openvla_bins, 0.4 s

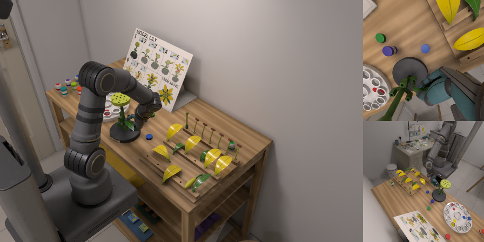R -230 0 1422, -80 -9 59, 21 88 42, 0, tips 13 35 102, 18 47 104, 4 45 101. Base. Camera 1022, 0 -77 -64

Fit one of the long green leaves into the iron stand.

127 128 129 128 129 128 0 128 128 128 128 128 128 128 128 128 128 128 128
